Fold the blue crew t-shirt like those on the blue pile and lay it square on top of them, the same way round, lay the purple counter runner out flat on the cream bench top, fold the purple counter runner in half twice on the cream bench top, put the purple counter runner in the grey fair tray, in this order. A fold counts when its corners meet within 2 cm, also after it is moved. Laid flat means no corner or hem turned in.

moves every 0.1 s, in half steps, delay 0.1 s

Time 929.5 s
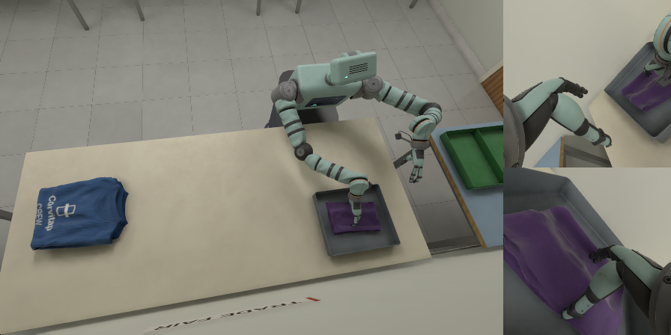C566 R643796322500600498510498401081t512484600i518595601m503596602e583768392 L689742355501596472495528596081t512510603i518413605m503411605e737738436

R498502502
R500502502
R502502500
Rm501499500
R502502502t502501501
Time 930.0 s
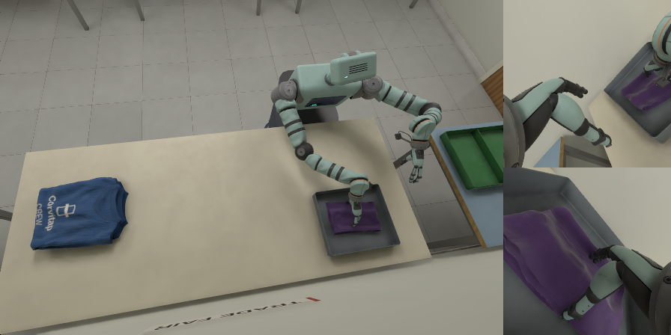C566 R643796321500600498510498401081t511483600i518595601m503596602e584767392 L689741356501596472495528596081t512510603i518413605m503411605e737738436

Rt503502501
R500502500t504502501
Rt505503501
R500500502t505503501
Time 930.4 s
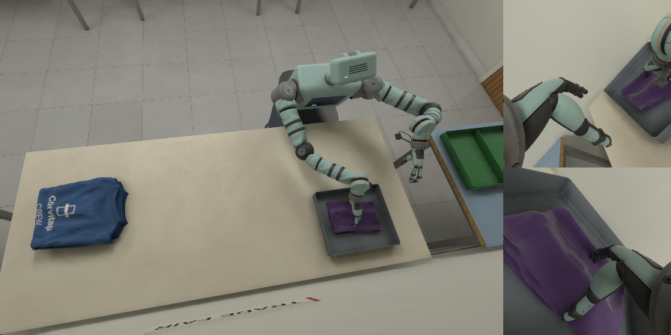C566 R644796321499600498510498401081t511483600i518595601m503595602e584767392 L689741356501596472495528596081t512510603i518413605m503411605e737738436

hold
R500502502t505503501
hold
Rt505502501m501501501
hold
hold
Rt505502501
hold
hold
hold
Rm500500499
hold
hold
hold
Rt505501501
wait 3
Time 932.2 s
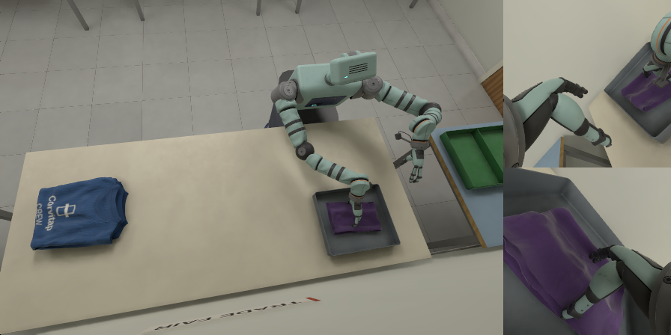C566 R644796321499600498510498401081t513483600i518595601m504595602e585766392 L689741355501596472495528596081t512510603i518413605m503411605e737738436

hold
hold
hold
Rt505502501
Rm499500501
Rt504503501
hold
hold
hold
hold
hold
Rm500500499
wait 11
Rt504502500
hold
hold
hold
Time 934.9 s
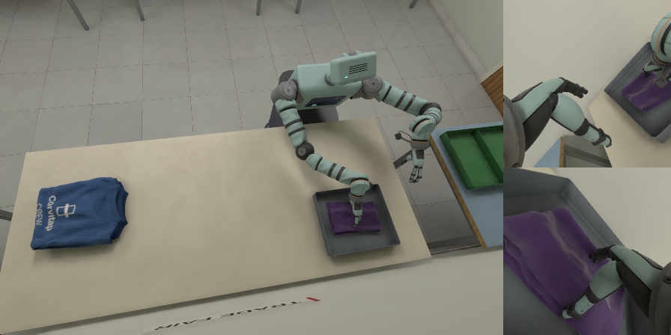C566 R644796321499600498510498401081t514484600i518595601m504596602e585767392 L689741355501596472495528596081t512510603i518413605m503411605e737738436

Rt503501501m501500501
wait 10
Rt502500500m500499499
hold
hold
hold
hold
Rm499501501
hold
hold
hold
hold
hold
Rt503501501
Rm501500500
hold
hold
hold
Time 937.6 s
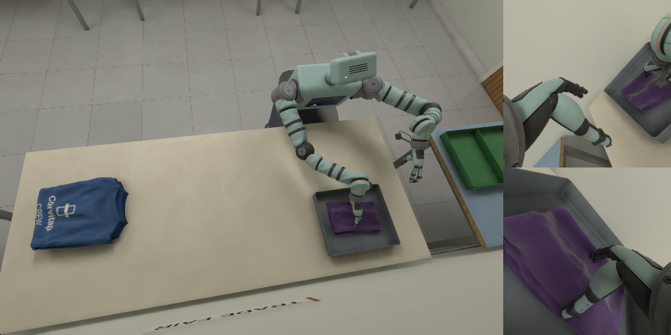C566 R644796321500600498510498401081t514484600i518595601m504595602e585766392 L689741355501596472495528596081t512510603i518413605m503411605e737738436

hold
hold
Rm500500499
hold
hold
hold
hold
Rm500500501
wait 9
Rm500501499
Rt502501500
hold
hold
hold
Rm500500501
hold
Rt502500500
Rm500499500
hold
hold
hold
hold
hold
hold
Rt502501501
hold
hold
hold
R498502502
hold
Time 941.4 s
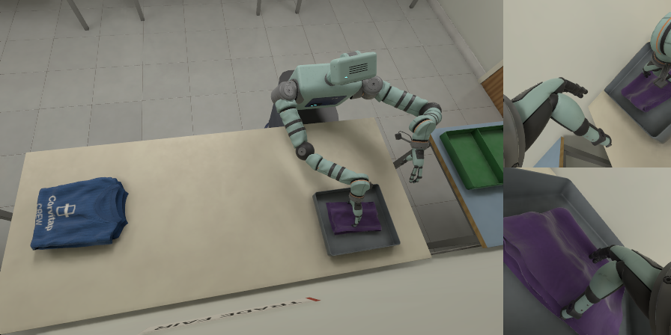C566 R644796321500600498510498401081t514483600i518595601m504595602e585766392 L689741355501596472495528596081t512510603i518413605m503411605e737738436

R498502500
hold
R500502500
Rt503503501m499501500
R498502500t503503501
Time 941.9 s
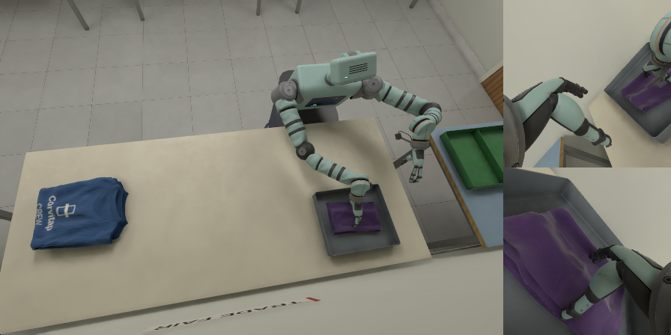C566 R644796321500600498510498401081t513482600i518595601m503595602e585766392 L689741356501596472495528596081t512510603i518413605m503411605e737738436

hold
Rm500501500
Rt502503502
Rt502504502
hold
Rm501500500
hold
hold
Rt502505502
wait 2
Rt502506502
hold
Rt501506501
hold
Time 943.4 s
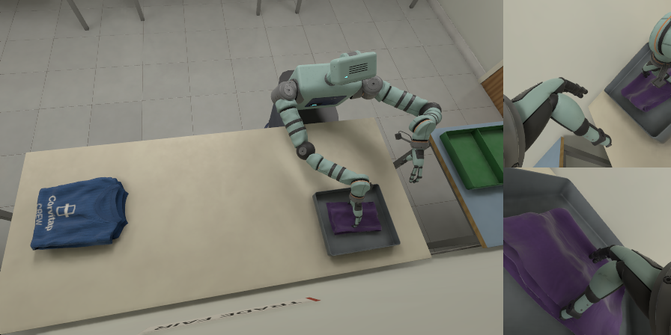C566 R644796320500600498510498401081t514483600i518595601m503595602e585766392 L689741356501596472495528596081t512510603i518413605m503411605e737738436

hold
Rm500500499
Rt502503501
hold
Rm500500501
Rt502502501m500500501
hold
Rt502501501
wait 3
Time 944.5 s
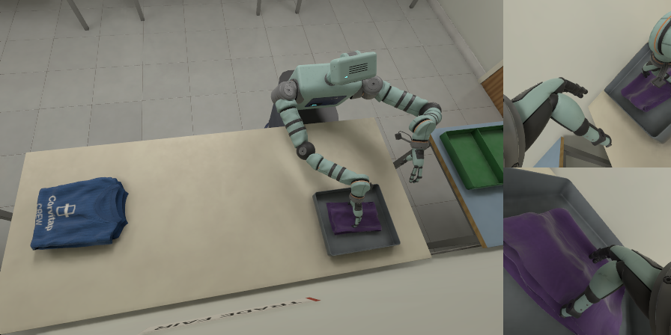C566 R644795320500600498510498401081t515485601i518595601m503595602e585765392 L689741355501596472495528596081t512510603i518413605m503411605e737738436

Rt501501501
Rt501501500
hold
Rt501500500
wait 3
Rt501500500
hold
Rt500499500
hold
Rm500500499
Rt500499499
hold
hold
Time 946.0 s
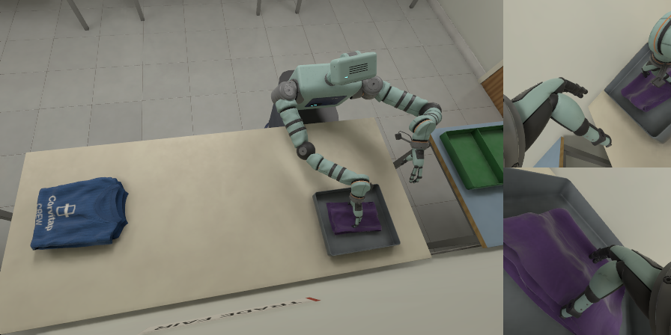C566 R644796320500600498510498401081t514484600i518595601m503595602e585765392 L689742355501596473495528596081t512510603i518413605m503411605e737738436

Rm500500501
Rt500499500
R496500504498498500500
R496500504498496500500
hold
R494502504500496500500
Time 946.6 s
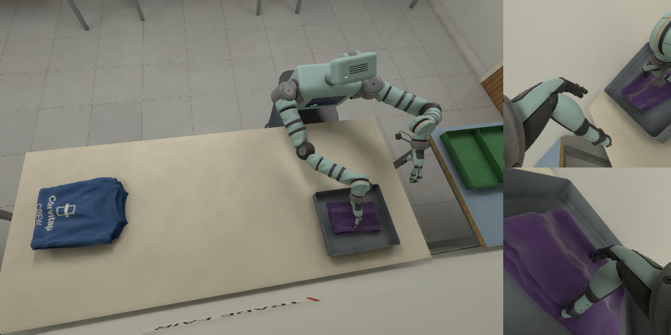C566 R644795320500600498511498401081t515484600i518595601m503595602e585766392 L689742355501596472495528596081t512510603i518413605m503411605e737738436

R494502504500494500500
R494502502
R494500502500496500500
Rm500501500
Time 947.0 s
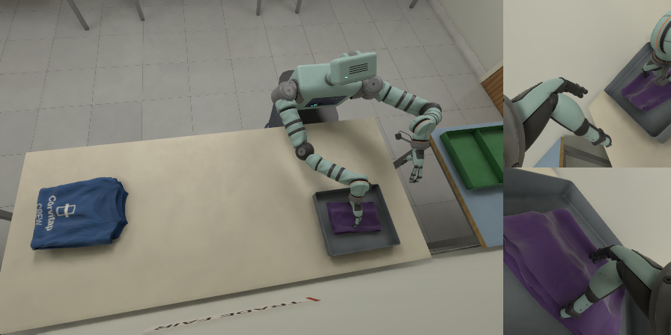C566 R644796320500600498514498401081t516483600i518595601m503595602e584766392 L689741355501596472495528596081t512510603i518413605m503411605e737738436

Rt498500500
hold
Rm501500499
Rt497501500
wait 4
Rt498502501m500500501
hold
hold
hold
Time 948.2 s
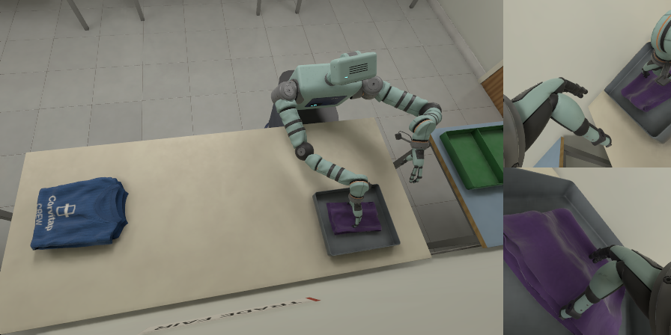C566 R644796320500600498515498401081t515483600i518595601m504595602e584766392 L689741355501596472495528596081t512510603i518413605m503411605e737738436

hold
Rt498502501
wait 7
Rt498503501
hold
hold
Rm499500500
Rt497503500
Rm500500499
Rt497502500
hold
hold
Rt499501501m500500501
hold
Rt499500501
Rt499500500
hold
hold
hold
hold
hold
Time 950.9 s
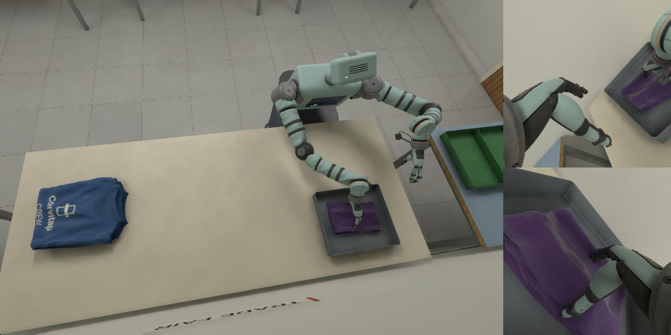C566 R644795320499600498515499401081t514484600i518595601m503595602e584766392 L689742355501596472495528596081t512510603i518413605m503411605e737738436

hold
Rt499499500
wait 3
Rm501500499
R494502504500498498500
hold
R496500502500498500500t499499499
R496500502
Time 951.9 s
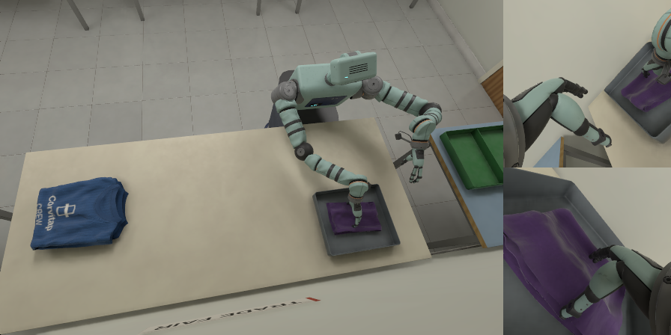C566 R644796320500600499516499401081t514484600i518595601m504595601e584766392 L689742355501596472495528596081t512510603i518413605m503411605e737738436

R496500502498498500500
Rt499500500m500500501
R496498504500498500500
hold
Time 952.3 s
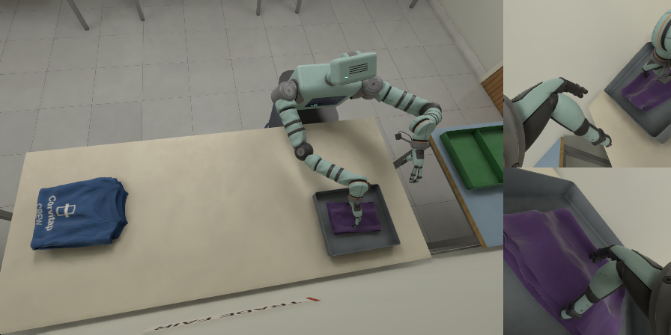C566 R644796320500600499517499401081t515483600i518595601m504595602e583766392 L689741355501596472495528596081t512510603i518413605m503411605e737738436

R496500502t499501500
hold
hold
hold
Rm500500501
hold
hold
Rt500501501m499500500
Rt500502501
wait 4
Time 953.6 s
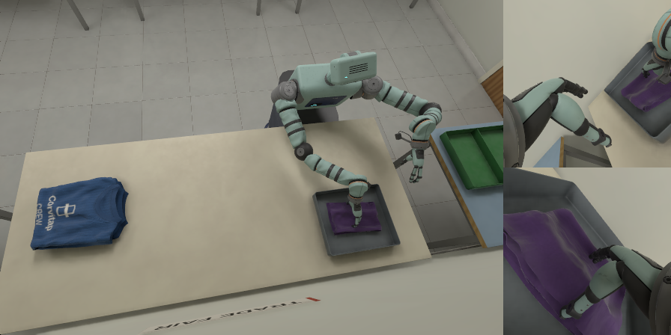C566 R643796320500600499518499402081t515484600i518595601m503595602e583766392 L689741355501596472495528596081t512510603i518413605m503411605e737738436

R496500502m500499500
Rt501501500m500499499
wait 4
Rm500499501
hold
Ri500500499
hold
Rm500499501
Rt500500501i500501499
Rt498504502i500498501
Rt498510503i500495502m500497500
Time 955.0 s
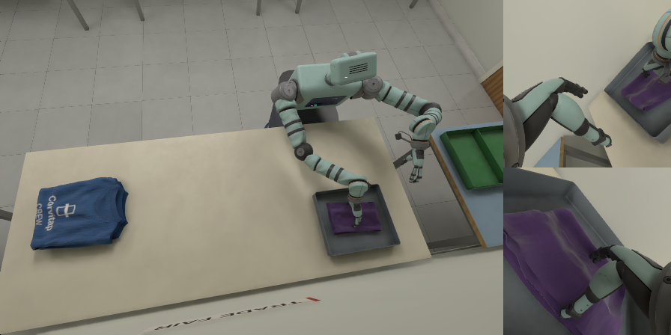C566 R643796320500600499517499402081t515484600i518595600m503595602e583767392 L689741355501596472495528596081t512510603i518413605m503411605e737738436

Rt498513503i500492503m500495501
Rt498510503i500495502m500496501
Rt499506502i500499501
Rt499503501i500501500m500499500
Rt499501501i500502500
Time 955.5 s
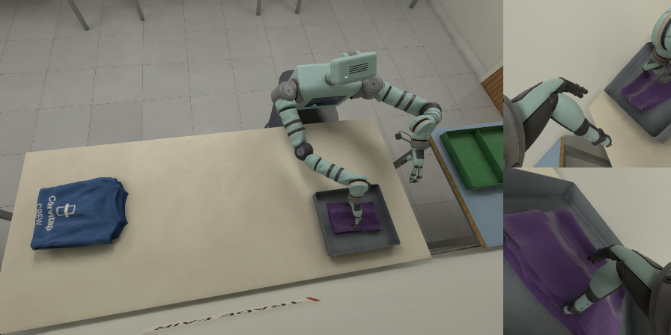C566 R643795320500600499517499402081t513489602i518589603m503593603e583766392 L689741355501596472495528596081t512510603i518413605m503411605e737738436

Rm500499501
Rt499500500
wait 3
Rt499500500
Rt499499500i500501500
hold
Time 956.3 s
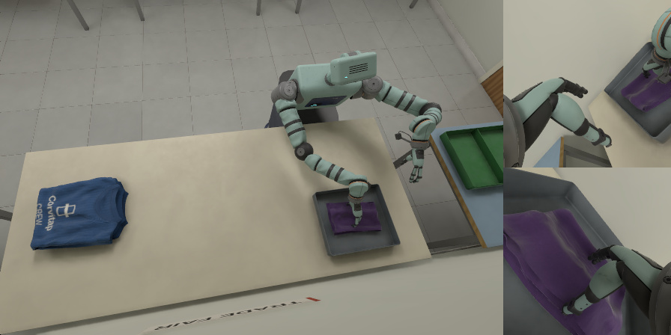C566 R644795320500600499517499402081t513487602i518592603m503592604e583766392 L689741355501596472495528596081t512510603i518413605m503411605e737738436

hold
hold
Rm500499501
hold
hold
Ri500499500
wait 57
R496498502
R496492502
R496488504
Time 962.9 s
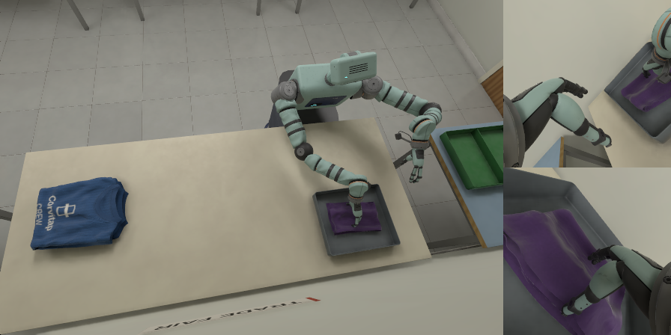C566 R643795320500600499517499402081t513487602i518591603m503592604e583766391 L689742355501596473495527596081t512510603i518413605m503411605e737738436

R496486504
R498480504
R498474504
R498470504t500496498i500504498m500504498
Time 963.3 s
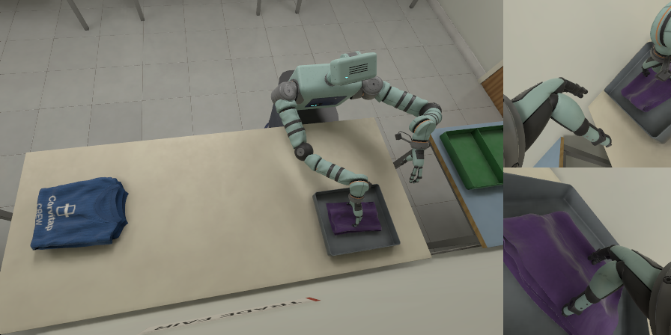C566 R643792320500600499517499402081t513487602i518591603m503592604e583765391 L689741355501596472495528596081t512510603i518413605m503411605e737738436

R496468502
R496468502
R498474504
R498484504
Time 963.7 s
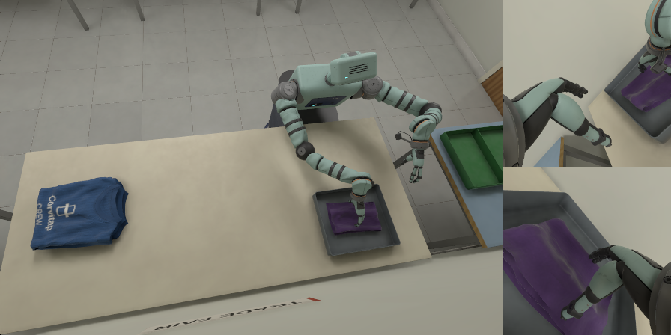C566 R643786320500600499517499402081t512483600i518595601m503595602e584762391 L689741355501596472495528596081t512510603i518413605m503411605e737738436

R498492504
hold
hold
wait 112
R496486504
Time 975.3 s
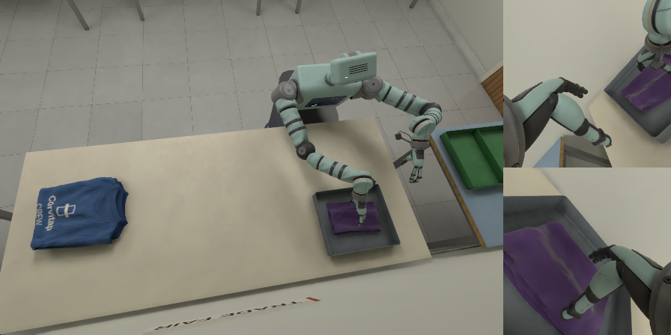C566 R643785320500600499517499402081t513483600i518595601m503595602e584761391 L689742355501596473495527596081t512510603i518413605m503411605e737738436

R496472504
R496456506
R494446510t500498498i500502498m500502498
R490440516494502500500t500497498i500503498m500503498
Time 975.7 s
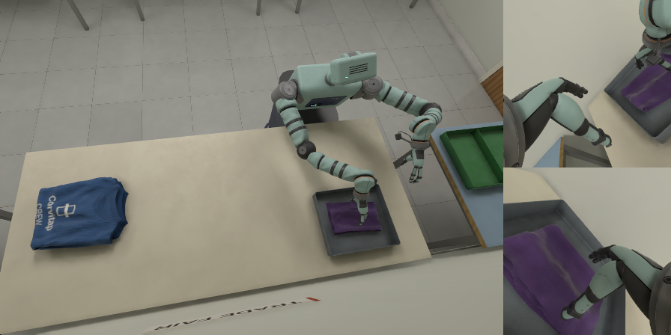C566 R643778321500600499517499402081t513483600i518595601m503596602e585758390 L689742355501596473495527596081t512510603i518413605m503411605e737738436

R486440522488506498500t500498499
R480444528486508498500t499495497i500506496m500506496e478506492
R474446532486506498500t500497498i500504498m500504498
R470450536488504498500t500495496i500505496m500505496
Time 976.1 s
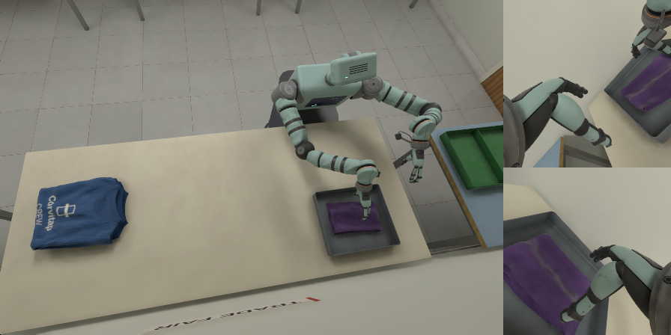C566 R640766325501600490513490401081t512479598i518600598m503601599e580760389 L689742355501596473495527596081t512510603i518413605m503411605e737738436

R468452538490500500500t501497498i500502498m500502498
R464454538490498500500t500495497i500504497m500504497
R460458538492498500500m500503498
R460460538492498500500t500496496i500504497m500504497
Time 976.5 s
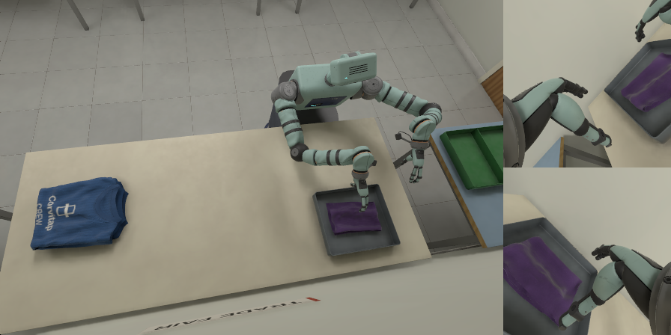C566 R634757331502598482513482402081t513475595i518603595m503604596e576763388 L689742355501596473495527596081t512510603i518413605m503411605e737738436

R462460538492498500500
R462460538492498500500t500497497i500504497m500504497
R466462534492498500500t500498497
R472470528494500500500t500498498i500502498m500502498
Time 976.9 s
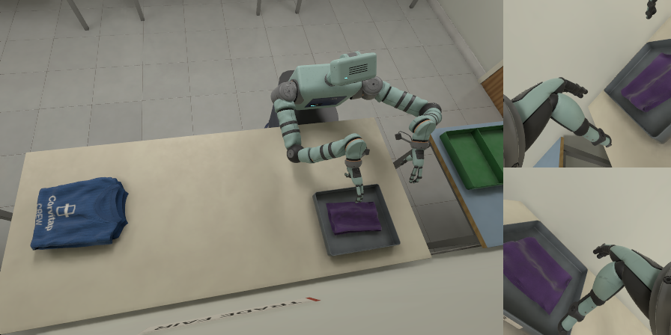C566 R625748340504597475515474404081t513470591i518608591m503609593e573766388 L689742355501596473495527596081t512510603i518413605m503411605e737738436

R480480520496500500500i500501499
R490488510
hold
hold
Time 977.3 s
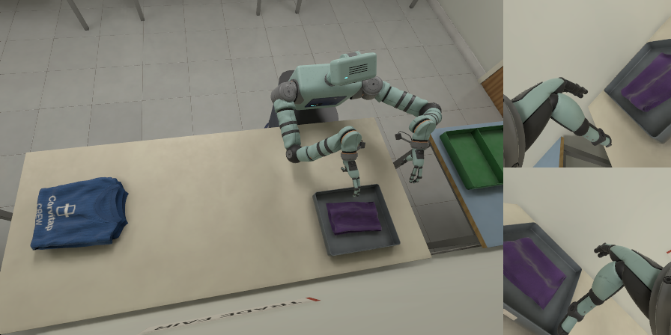C566 R622744343504596472515472405081t513469589i518610590m503610591e573767389 L689742355501596473495527596081t512510603i518413605m503411605e737738436

hold
hold
hold
hold
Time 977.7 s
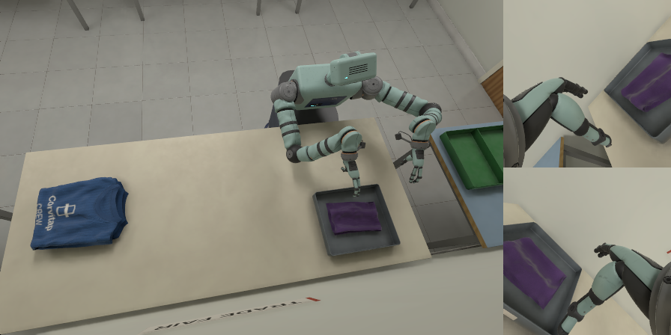C566 R622744342504596472515472405081t513469589i518610590m503610591e573767389 L689742355501596473495527596081t512510603i518413605m503411605e737738436

hold
hold
R496496504
hold
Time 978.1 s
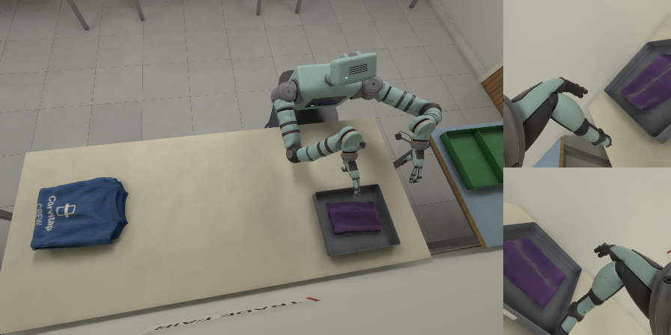C566 R622744342504596472515472405081t513469589i518610590m503610591e573767389 L689742355501596473495527596081t512510603i518413605m503411605e737738436

hold
hold
hold
hold
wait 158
done
